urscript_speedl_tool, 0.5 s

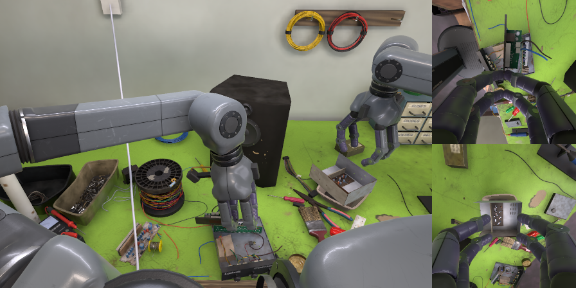R 403 471 611, 1 100 0, 48 -1 -88, 51, tips 22 -35 176, 22 35 176, -22 35 176, -22 -35 176. L 65 510 409, 23 97 -4, 16 0 99, 0, tips 22 7 175, 22 -8 175, -22 -6 174, -22 6 174. Camera 643, 0 59 81, 100 -1 0

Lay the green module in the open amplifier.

speedl(in_tool([0.000, 0.000, 0.000, 0.00, 0.00, 0.00]), a=5) # right
rq_move(170) # right
set_thumb([0.000, 0.000, 0.000]) # right
set_index([0.000, 0.000, 0.000]) # right
set_middle([0.000, 0.000, 0.000]) # right
set_ring([0.000, 0.000, 0.000]) # right
speedl(in_tool([-0.158, 0.036, 0.107, -0.06, -0.05, -0.26]), a=5) # left
rq_move(255) # left
set_thumb([0.000, 0.000, 0.000]) # left
set_index([0.002, 0.000, -0.002]) # left
set_middle([0.000, 0.000, 0.000]) # left
set_ring([0.000, 0.000, 0.000]) # left
